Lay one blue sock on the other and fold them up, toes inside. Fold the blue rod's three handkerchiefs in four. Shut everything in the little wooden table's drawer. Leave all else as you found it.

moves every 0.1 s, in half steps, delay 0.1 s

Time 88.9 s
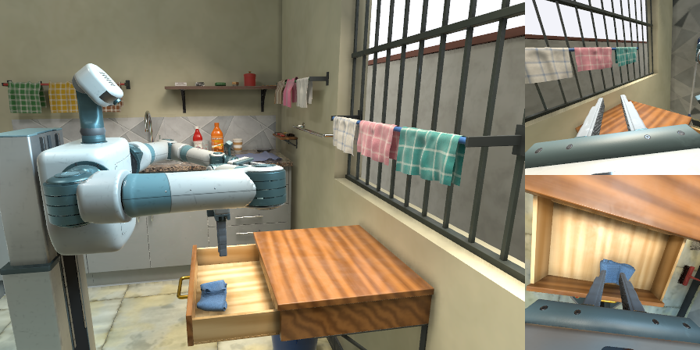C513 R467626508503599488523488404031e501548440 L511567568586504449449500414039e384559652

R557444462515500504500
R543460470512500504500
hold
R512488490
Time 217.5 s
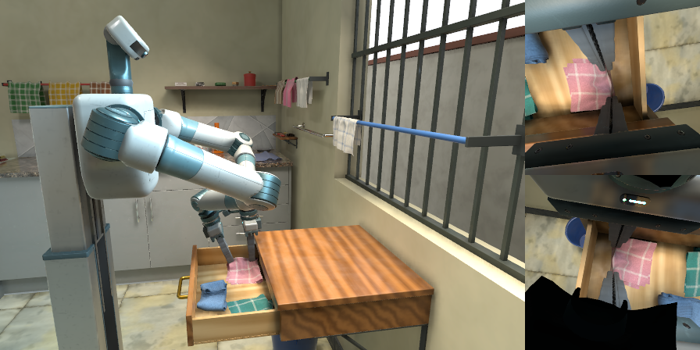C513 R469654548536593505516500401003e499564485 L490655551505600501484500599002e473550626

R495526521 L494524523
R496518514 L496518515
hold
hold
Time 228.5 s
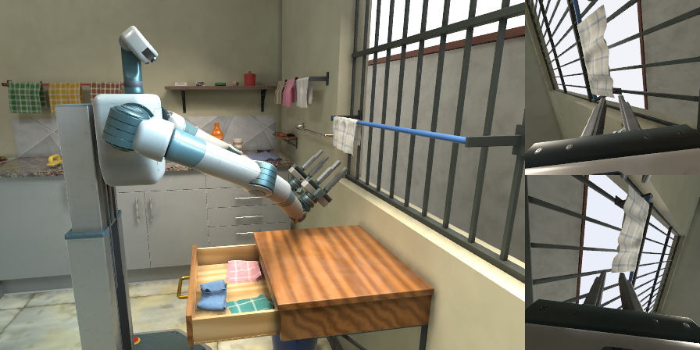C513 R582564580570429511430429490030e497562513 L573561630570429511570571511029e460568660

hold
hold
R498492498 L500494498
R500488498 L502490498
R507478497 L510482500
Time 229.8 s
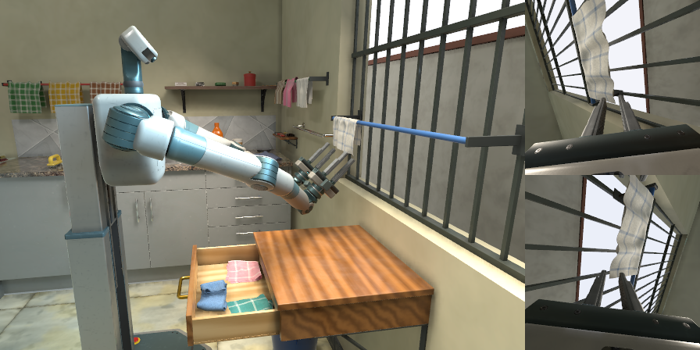C513 R590555581570429511430429489030e499557515 L581552632570429511570570511029e464564658

R505476497 L506476499
R500482498 L500484498
hold
hold
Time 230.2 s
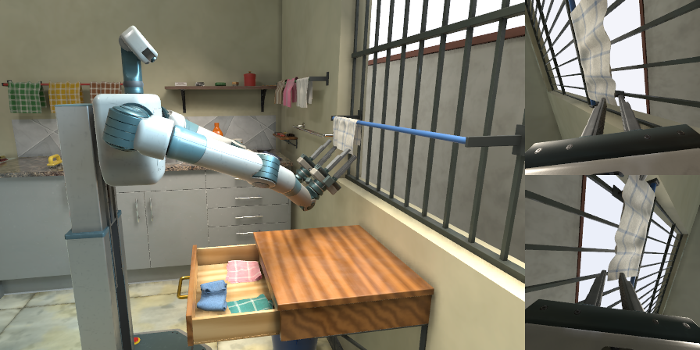C513 R591552581570429511430429489030e500555515 L583549632570429511570571511029e465562658

hold
L498496498
hold
hold
hold
L497496495
R497496495
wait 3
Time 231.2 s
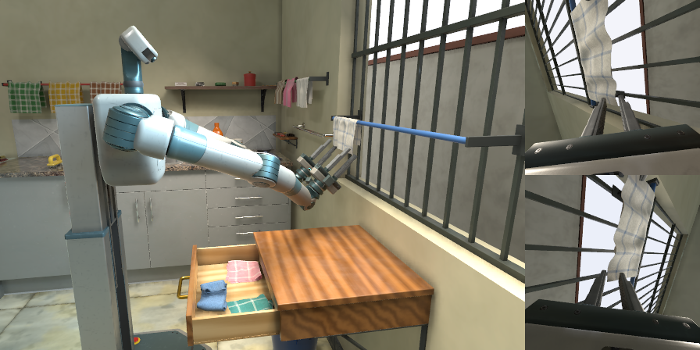C513 R591551581570429511430429489030e500555515 L583549632570429511570571511029e465562659

hold
R497496495500500500495 L498496498500500500496
L498494498
hold
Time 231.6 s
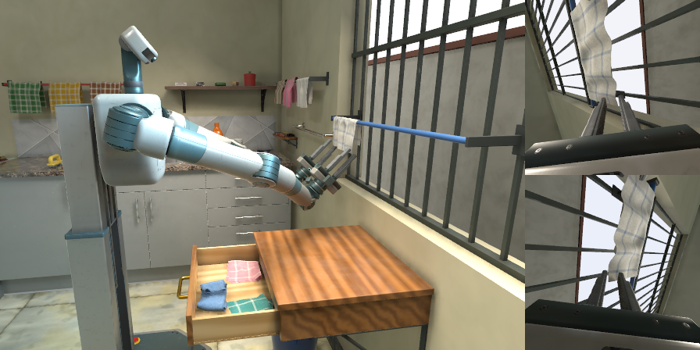C513 R591551581570429511430429489025e500555514 L583549632570429511570571511025e465562659

R496496497
hold
R496496497500500500495 L496496497500500500495
hold
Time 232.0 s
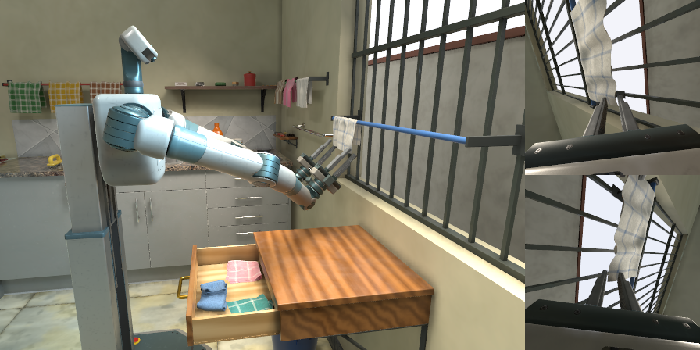C513 R591551581570430511430429489020e500555514 L583549632570429511570571511020e465562659

R499494496 L499496496
L499496496
R499494496500500498492 L499496496500500500493
L498494498
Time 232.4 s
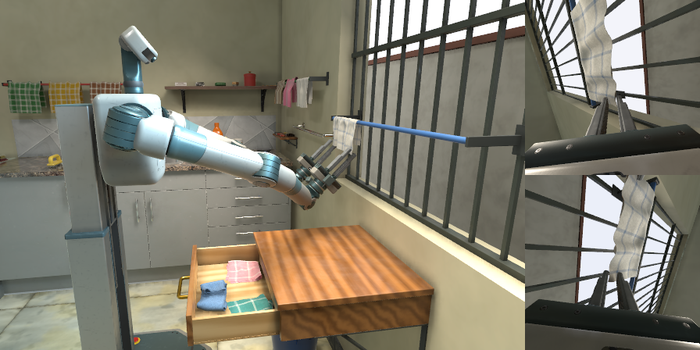C513 R591551581570430511430429489012e500554514 L583549632570429511570571511013e465562659

hold
hold
R496496497
R496496497500500500494 L498496498500500500494
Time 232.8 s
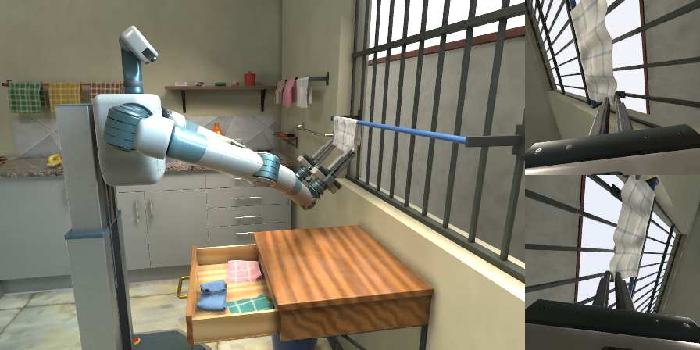C513 R591551581570429511430430489012e500555515 L583548632570429511570571511013e465562659

R496496497500500500494 L498496498500500500494
R496494497500500500495 L498496498500500500495
hold
hold
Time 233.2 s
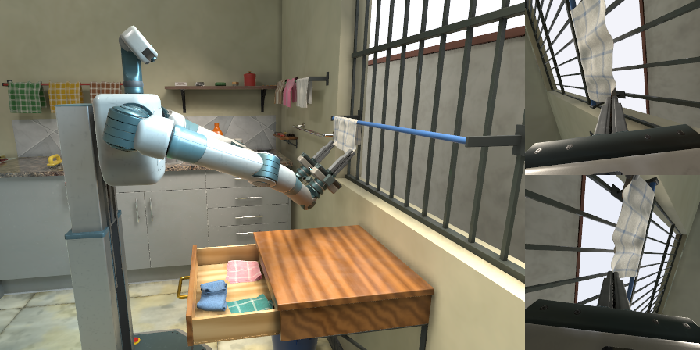C513 R591550581570429511430430489002e500554514 L583548632570429511570571511002e465562659

hold
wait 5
R495494495500500502500 L492492497502500502500
R489490494499500506500 L488488496501500504500
R479482493500500510500 L479480495500498510500
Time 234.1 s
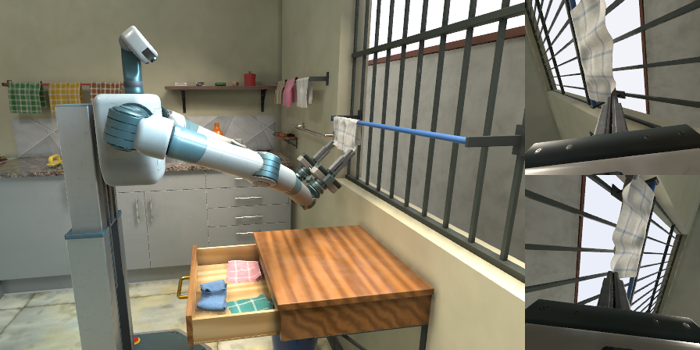C513 R591550581570429511430429489002e500554514 L583548632570430511569571511002e465562659

R469474489499500516500 L468474495497500516500
R461464488497498520500e535442435 L459466493497500520500e466468559
R456458485496498524500 L452460494496500524500
R452454486496498526500 L451458492498500526500
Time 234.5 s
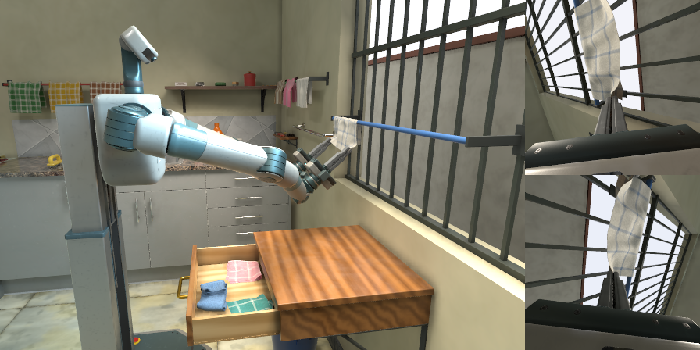C513 R588548580575435511436424489002e505548506 L580545632575435512564576510002e461559666

R450454486496500526500 L451456492498500528500
R452452486496500526500 L451456492498500528500
R451452488496500526500 L451458492496502528500
R453452488496500528500e513444456 L453458492496502526500
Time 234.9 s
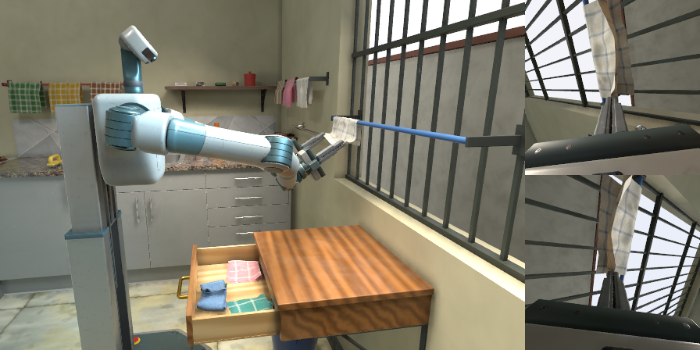C513 R581541578583446513447416491002e509538495 L572539632583447514553585509002e454552676

R453452488496500528500e512440465 L453458492496502526500
R455452489496500528500e509442467 L455458491496500528500
R457452489496500528500 L457456491496500528500
R461452490496500528500 L461454492496500528500
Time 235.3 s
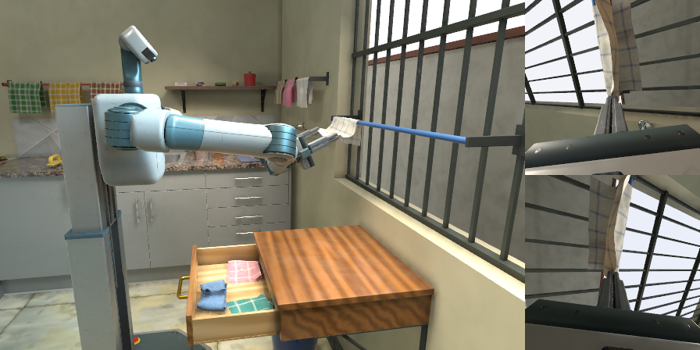C513 R573534577591461514462408494002e511529489 L565532631591461515538592506002e448546684

R463448488496500528500 L463452492496500528500
R465446488496500528500 L465452492496500528500e488436524
R467444491496500528500 L467448491496500528500
R469444491496500528500e501442484 L469446491498500528500e496452512
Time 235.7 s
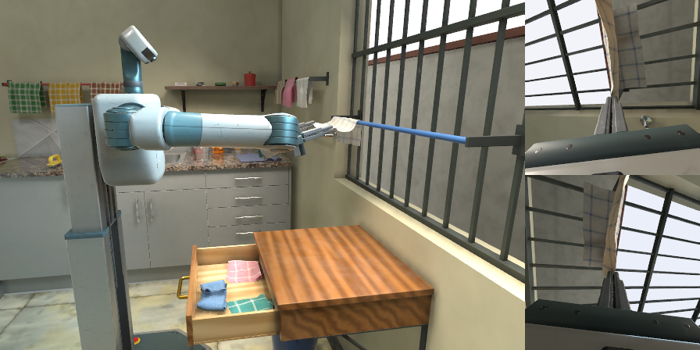C513 R568526576596476515476403496002e512521484 L559525630596475515525597504002e445538688

R469442491496500528500 L471442489495500530500e498430512
R471440491496500528500 L471440491495500530500e496428512
R473438492496500528500 L473436490496502528500e499414508
R473438492496500528500 L473438490495500530500e501420506
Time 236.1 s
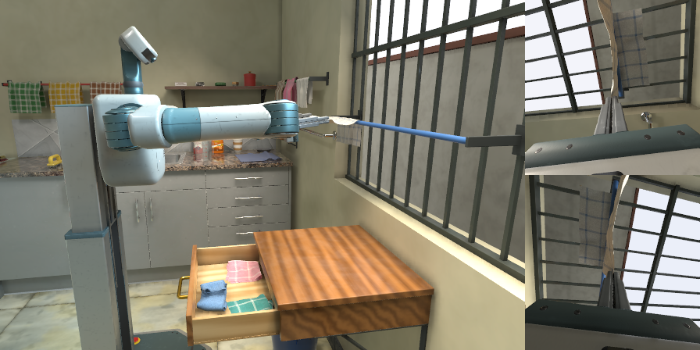C513 R564517575598490516490400498002e512512482 L555517629598490516510600502002e444528690

R473436490496500528500e495462495 L474436488495500530500e502422500
R473432490497500530500e493440493 L473430490495500530500e501420496
R475426490497500530500 L474424488496500528500
R475416492496500528500 L476416488496500528500
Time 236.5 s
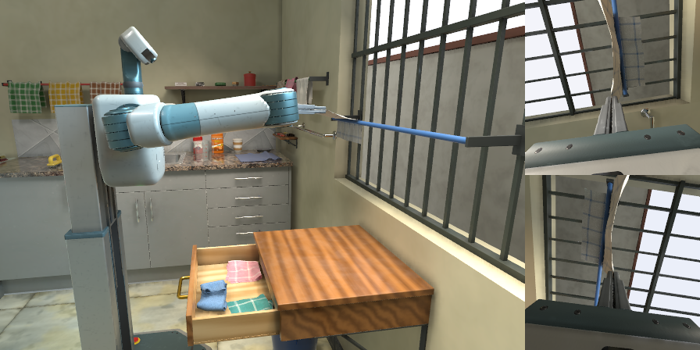C513 R560508574599506515506400500002e511504480 L552508628599505516495600499002e444515691

R475410492496500528500 L478408488496500528500
R477406490496500528500 L478406488495502530500
R478410488496500528500 L478410486495502530500
R476424486496500528500 L474426486495500530500
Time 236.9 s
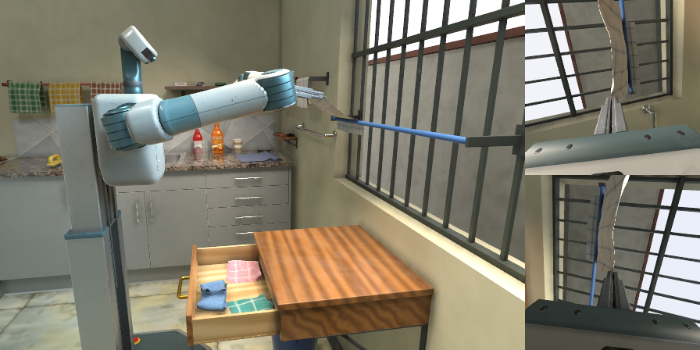C513 R557495573597520515520402503002e509492480 L549494627597520515480598497002e445503690

R474440486496500528500 L474444484496500528500
R480462489 L480464487497500520500
R487480492 L487480490
hold
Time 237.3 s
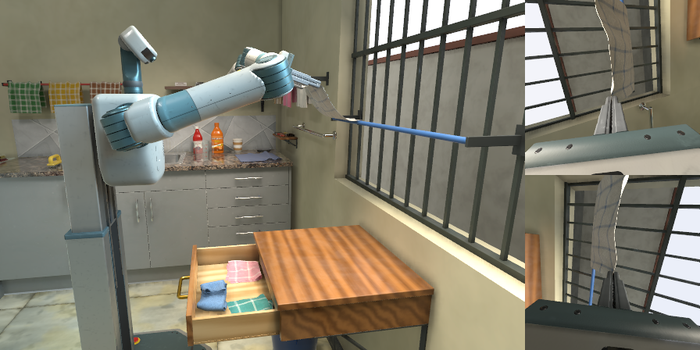C513 R554486571593533514533406505002e506484481 L545486625593533515467594495002e445492687

hold
hold
hold
hold
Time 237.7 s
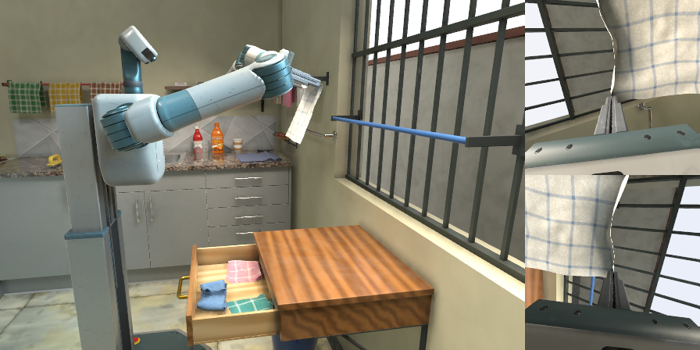C513 R554486571593534514534406505002e506483481 L545486625593534514466594495002e446491686

hold
R499498496
hold
hold
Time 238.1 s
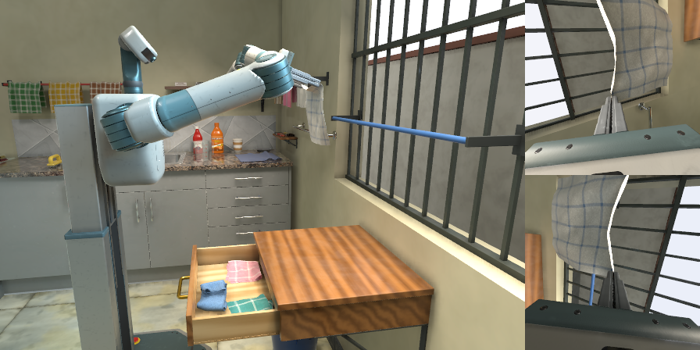C513 R554486571593534514534406505002e506483481 L545485625593534514466594495002e446491686

R499498496
hold
hold
R484502485498498510500 L482504485498500510500e503484492
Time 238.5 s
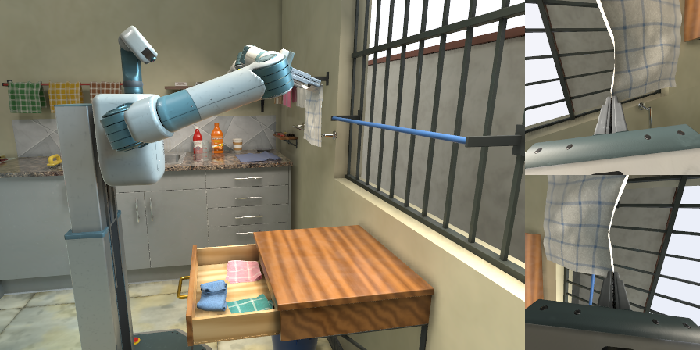C513 R554486571593534514534406505002e506483480 L545486625593534514466594495002e446491686

R470508473497498518500e495488479 L468510473497500518500
R454516456496498526500e488470462 L454518456496500526500
R446524445496500528500e478450450 L444526446496498528500
R442532442496500528500e475448443 L444532443496498528500
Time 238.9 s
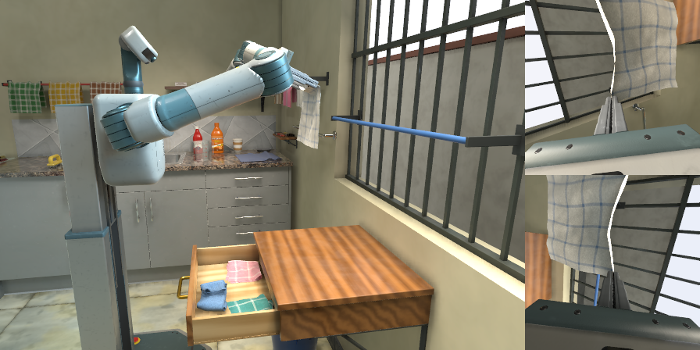C513 R551487568590540515540408506002e505481478 L542487623590540514460591494002e446488685

R446536443496500528500e478462446 L446536445496500526500
R452542448496500526500e482472450 L453542450496500524500
R457546453497500522500e485480453 L457546453497500520500
R461552455497500518500e489492456 L463550456497500518500
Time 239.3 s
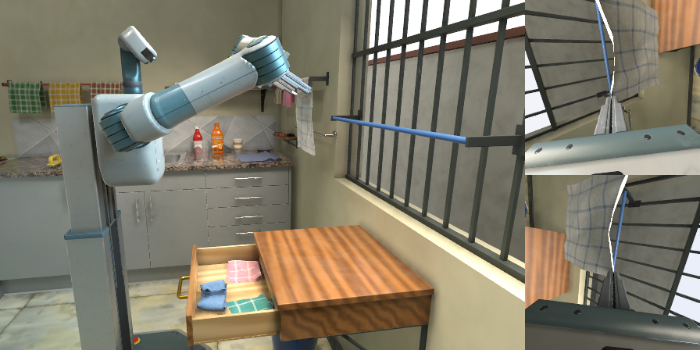C513 R542493559583554514553416509002e502474469 L533493614583554513447584492002e449484681

R462556458497500516500 L462556458497500516500
R464562458497500516500 L464562458497500516500
R466566458497500516500 L466566458497500516500
R470570459497502516500 L470570461497500516500
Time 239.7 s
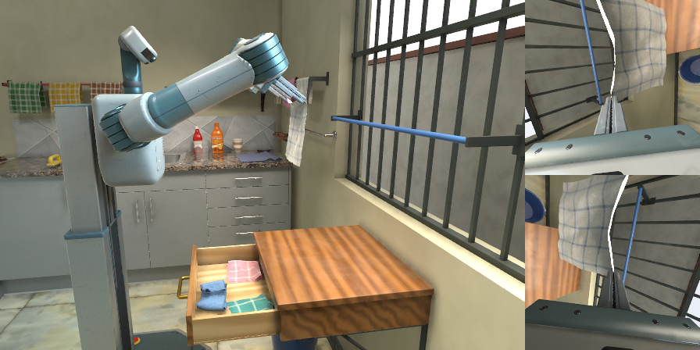C513 R537502553579560513560420510002e500474463 L528502608579561512440580490002e453484678

R470572461497502516500 L472572461499500516500
R471574463497500516500 L471574463498500514500
R471574465497500516500 L471574465497500516500
R473574467497500516500 L473574465497500516500
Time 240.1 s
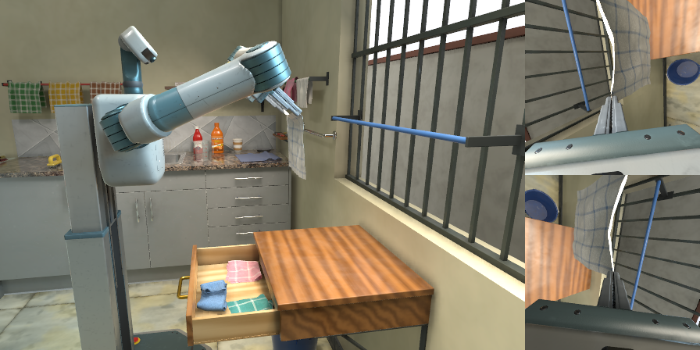C513 R533513547574567512566425510002e502479458 L524513602574567512434575490002e457486675

R475574468497500516500 L475572468497500516500
R477574468498500514500 L476572470498500514500
R476574470498500514500 L476572470498500514500e525524484
R476572470498500514500 L476572470498500514500
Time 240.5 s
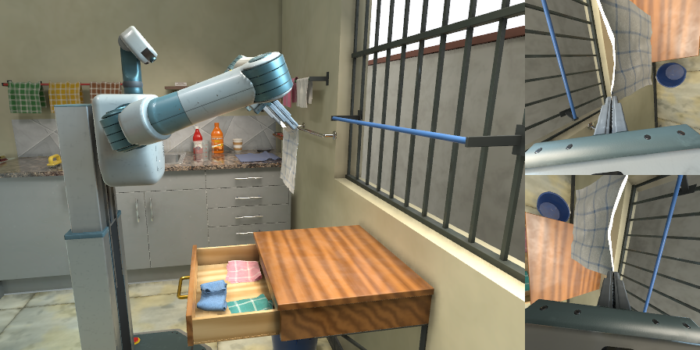C513 R530525543568572511571431511002e503485454 L521525597568572511429569489002e461490672

R478572472498500514500 L476572472498500514500
R478572472498500514500e502540474 L478572472498500514500
R480574474498500514500e502540476 L480574474498500514500
R480574474498500514500 L482574475498502514500
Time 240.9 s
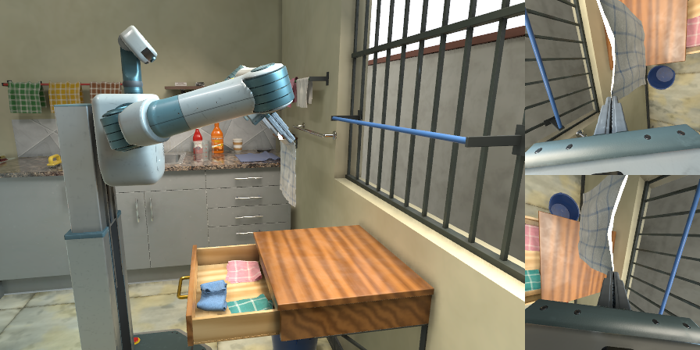C513 R527536538563577510576436512002e504492450 L518536593563577510424564488002e465494670

R479576476498500514500 L482574475498500514500
R481576477498500514500 L481576477498500514500
R483576477498500514500 L483576477498500512500
R485572479498500514500 L485572479498500512500
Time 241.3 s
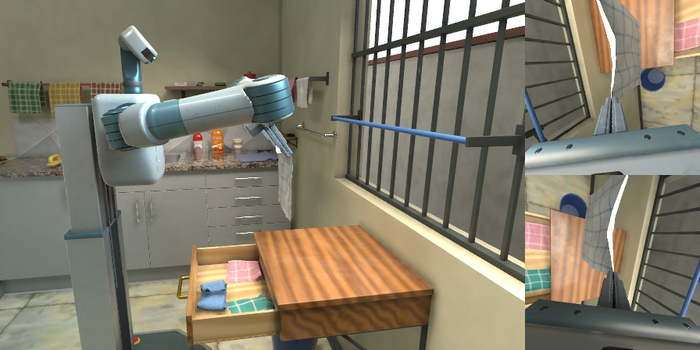C513 R524548535557581509580442513002e504498447 L515548589557581509420558487002e469500667

R489564482498500512500 L487564482498500510500
R490550486 L490550486499500508500
R491536491499500506500 L491536491499500506500
hold
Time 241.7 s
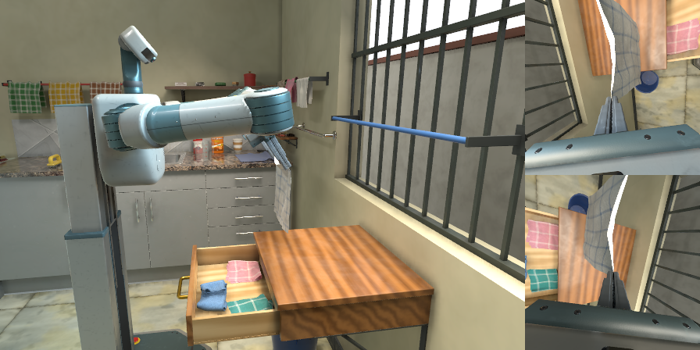C513 R523558532553585509584447513002e504504444 L514558587553584509417554487002e471506665

hold
L496502499
hold
hold
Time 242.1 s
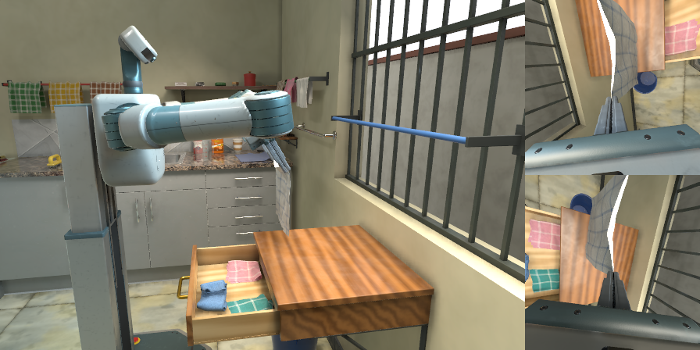C513 R522559532552585509584448513002e504506443 L513559586552585509416553487002e472508665

hold
hold
hold
R497498504 L498500502
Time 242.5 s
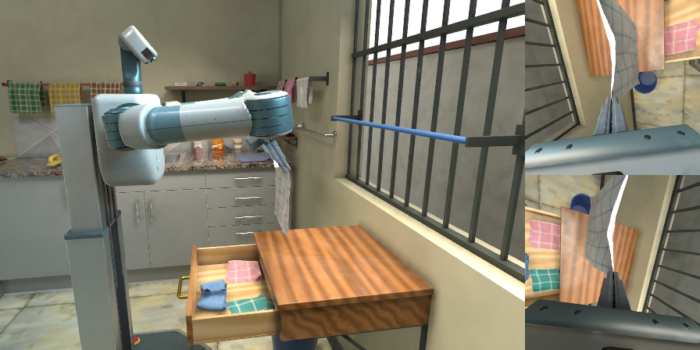C513 R522559532552585509584448513002e504506443 L513560586552585509416553487002e472508665

L497500504
R497500504
hold
hold
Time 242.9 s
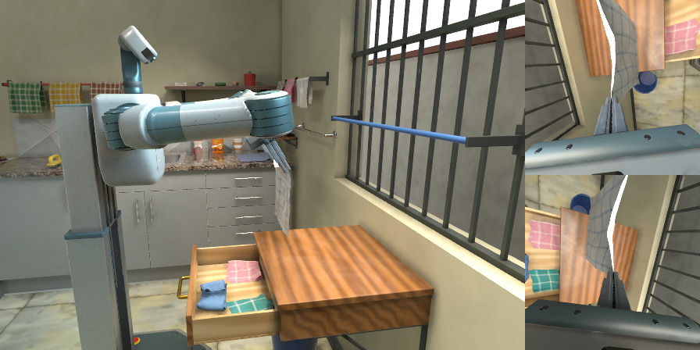C513 R522560532552585509584448513002e504506444 L513560587552585509416553487002e472508665

R498498502
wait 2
B500493500
B500479500
B501463501
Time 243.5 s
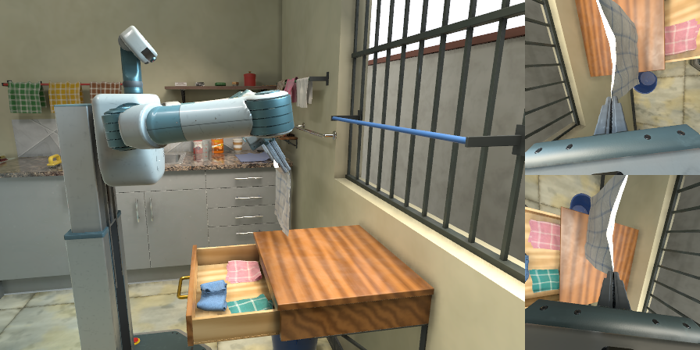C513 R522560532552585508584448513002e504506443 L513560586552585508416553487002e472508664

B501451501
B501447500
B501451499
B501464500
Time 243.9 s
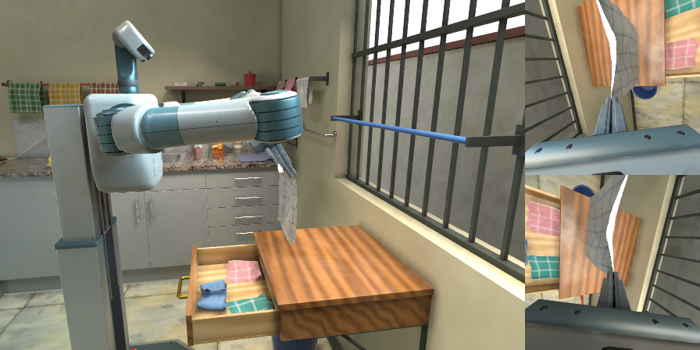C513 R526560510551585509584448513002e507506425 L517560565552585509416553487002e475508646

B500482501
hold
R494496515
hold
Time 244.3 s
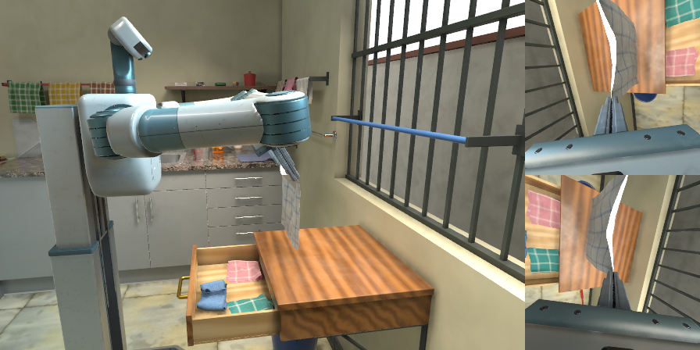C513 R527560505552585509584448513002e510506417 L518560559552585509416553487002e475508638

hold
hold
hold
hold
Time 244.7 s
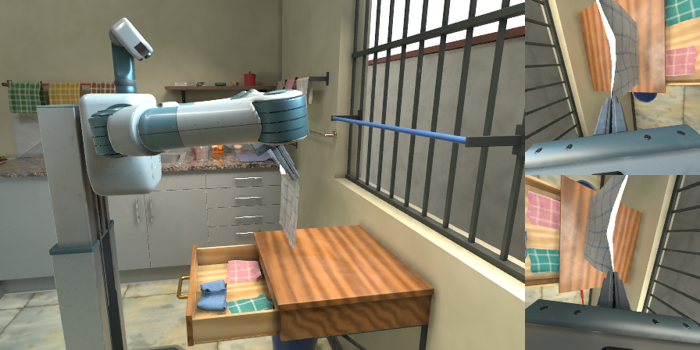C513 R527560505552585509584448513002e509506417 L518560559552585509416553487002e476508638

hold
hold
hold
hold
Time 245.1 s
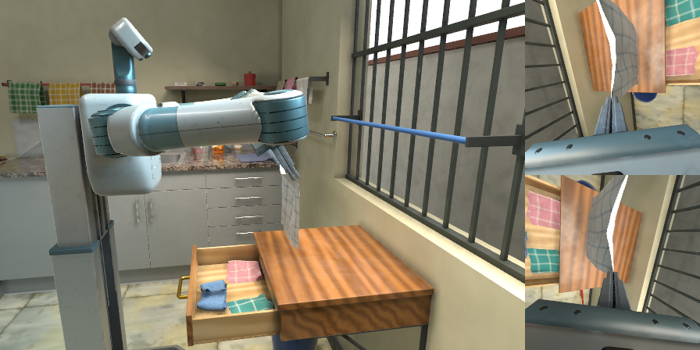C513 R527560505552585509584448513002e509506416 L518560560552585509416553487002e476508638

hold
hold
hold
hold
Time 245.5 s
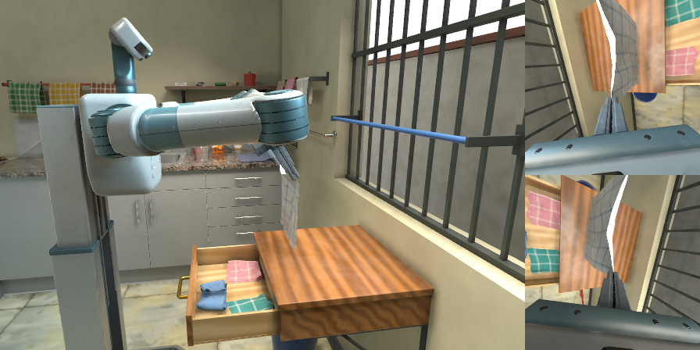C513 R527560505552585509584448513002e509506416 L518560559552585509416553487002e476508638

hold
hold
hold
hold
